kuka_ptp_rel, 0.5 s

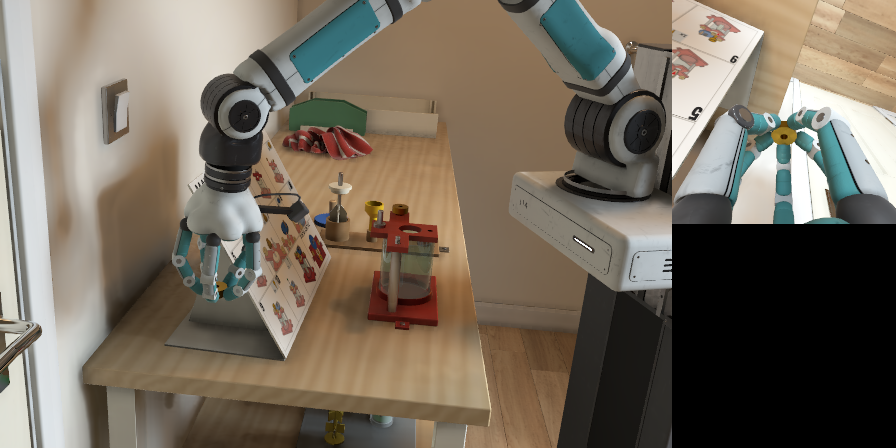R joints -8 39 87 -7 50 -21, 677 68 1001, 8 -8 -99, 83 56 2, 24, tips 0 -20 145, 19 -6 145, 12 16 145, -12 16 145, -19 -7 145. Torso joints 746. Base. Camera 764 1012 1433, -24 -91 -34, -97 24 5

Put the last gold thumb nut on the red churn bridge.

PTP_REL {A1 0.64, A2 -18.22, A3 22.59, A4 5.31, A5 -3.42, A6 -46.70}
GRIP(9.7)
